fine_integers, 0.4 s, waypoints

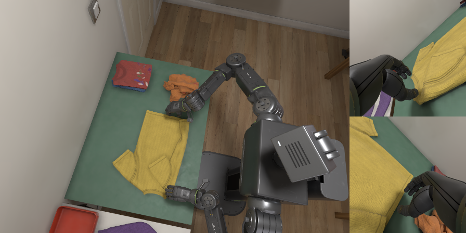R 443 -219 93, -7 0 -100, 100 0 -7, 32, tips 13 17 104, 17 62 105, 3 62 105, -10 62 102, -24 64 92. L 373 153 75, 41 0 -91, -91 0 -41, 33, tips 13 -17 104, 18 -62 105, 3 -62 105, -11 -62 102, -23 -64 92. Base. Camera 428 200 1155, 1 -36 -93, -98 -20 7
44319,-21938,9263,-21890,-21843,746,3221,1266,1713,10447,1730,6172,10539,295,6218,10535,-1034,6194,10247,-2365,6412,9155,37319,15306,7534,-19894,19818,-4272,3283,1273,-1669,10445,1794,-6198,10538,318,-6226,10481,-1053,-6188,10201,-2297,-6365,9187,0,0,0

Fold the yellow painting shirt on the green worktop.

49948,-21990,9244,-22115,-22205,82,3354,1262,1690,10484,1721,6211,10586,291,6224,10531,-1075,6150,10283,-2357,6419,9152,48115,12091,10821,-20857,21127,-2572,3273,1264,-1644,10445,1797,-6193,10540,321,-6222,10483,-1090,-6191,10180,-2266,-6356,9138,-1,-1,0
